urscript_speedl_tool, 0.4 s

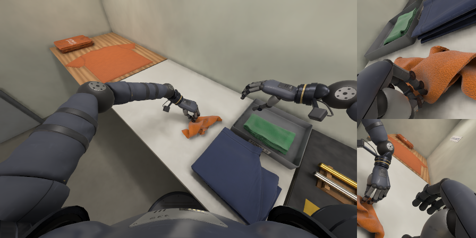R 290 336 353, -30 91 29, -66 -42 63, 50, tips 15 15 124, 21 79 125, 4 80 125, -12 80 121, -28 82 109. L 79 545 433, 21 98 -4, -95 21 21, 0, tips 16 -48 120, 27 -57 125, 4 -57 125, -12 -52 122, -28 -54 109. Base. Head 0 52. Camera 565, 0 78 62, 100 0 0

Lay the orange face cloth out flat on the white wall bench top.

speedl(in_tool([0.000, 0.000, 0.000, 0.00, 0.00, 0.00]), a=5) # right
rq_move(124) # right
set_thumb([0.000, 0.000, 0.000]) # right
set_index([0.000, 0.000, 0.000]) # right
set_middle([0.000, 0.000, 0.000]) # right
set_ring([0.000, 0.000, 0.000]) # right
set_little([0.000, 0.000, 0.000]) # right
speedl(in_tool([-0.009, 0.010, -0.111, 0.37, -0.07, -0.20]), a=5) # left
rq_move(255) # left
set_thumb([0.001, -0.002, -0.001]) # left
set_index([0.000, 0.000, 0.000]) # left
set_middle([0.000, 0.000, 0.000]) # left
set_ring([0.000, 0.000, 0.000]) # left
set_little([0.000, 0.000, 0.000]) # left
set_base([0.000, 0.000, 0.000])
set_head([0.00, 0.00])
